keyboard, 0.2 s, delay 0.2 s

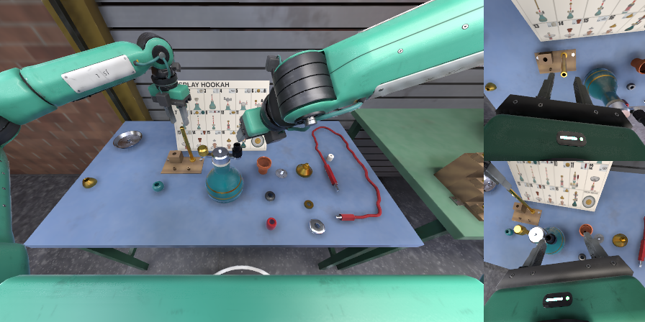R 36 268 336, -23 80 55, 93 1 37, 78. L -220 329 485, 1 100 0, 96 -1 -26, 40. Base. Head 0 48. Camera 542, 0 75 67, 100 0 0

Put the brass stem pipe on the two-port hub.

R> a3 f9 w3 i4 q13 j4 L> d1 f1
